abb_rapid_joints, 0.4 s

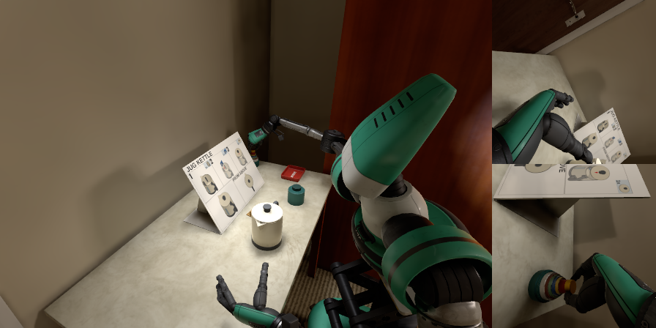R joints -47 85 74 56 112 -61 -85, 468 -761 100, 23 -41 -88, 87 49 0, 12, tips 15 26 124, 15 62 125, 6 45 63, -10 43 56, -22 41 51. L joints 10 26 12 133 81 -50 70, 504 140 173, 16 -98 13, -96 -12 27, 96, tips 15 12 123, 21 -106 124, 4 -106 125, -13 -107 122, -28 -104 102. Torso joints 114. Base. Camera 480 569 705, 2 -89 -46, -100 -1 -2
T_ROB_R: MoveAbsJ [-46.5,85.2,73.5,55.7,112.3,-60.7,-84.5], vmax, fine, tool0;
T_ROB_R: g_MoveTo 12.3;
T_ROB_R: Set_thumb [15.2,26.1,124.4];
T_ROB_R: Set_index [15.3,61.6,125.5];
T_ROB_R: Set_middle [6.2,45.2,62.8];
T_ROB_R: Set_ring [-10.1,43.1,55.8];
T_ROB_R: Set_little [-21.7,41.5,51.0];
T_ROB_L: MoveAbsJ [10.0,26.2,12.4,133.1,81.0,-50.0,70.3], vmax, fine, tool0;
T_ROB_L: g_MoveTo 96.0;
T_ROB_L: Set_thumb [15.1,12.0,123.1];
T_ROB_L: Set_index [21.1,-105.6,124.2];
T_ROB_L: Set_middle [4.0,-106.2,125.3];
T_ROB_L: Set_ring [-12.6,-106.9,121.5];
T_ROB_L: Set_little [-28.1,-104.4,102.2];
Set_torso [114.3];
Set_base [0.0,0.0,0.0];

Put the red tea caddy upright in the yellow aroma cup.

T_ROB_R: MoveAbsJ [-47.0,85.2,71.8,55.3,114.1,-59.2,-85.7], vmax, fine, tool0;
T_ROB_R: g_MoveTo 0.0;
T_ROB_R: Set_thumb [16.0,42.8,119.6];
T_ROB_R: Set_index [17.5,46.7,120.5];
T_ROB_R: Set_middle [6.1,45.2,62.7];
T_ROB_R: Set_ring [-10.3,43.4,55.5];
T_ROB_R: Set_little [-21.2,41.5,51.0];
